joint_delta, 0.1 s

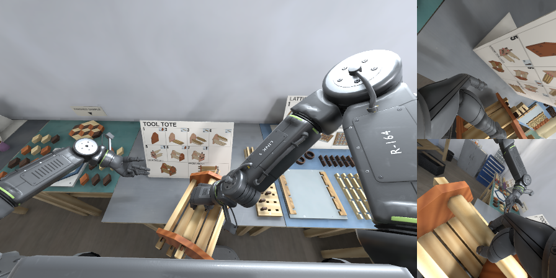R joints 104 14 -137 137 15 -34 90, 267 29 216, -5 1 -100, 24 97 0, 10, tips 14 25 104, 20 50 105, 6 46 104, -9 38 48, -18 32 45. L joints 23 68 -45 92 118 -66 87, 423 264 200, -2 -99 -10, 0 -10 99, 81, tips 13 10 103, 20 -88 105, 5 -90 105, -8 -33 55, -18 -32 49. Torso joints 923. Base. Camera 131 4 737, 63 1 -78, 2 -100 0

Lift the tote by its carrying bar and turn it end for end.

R544479474476472615473490t501530487i498486495m498491495r500499500l500500500 L499501500501500501500500t500500500i500498499m500501500r500500500l500500500 B500500500
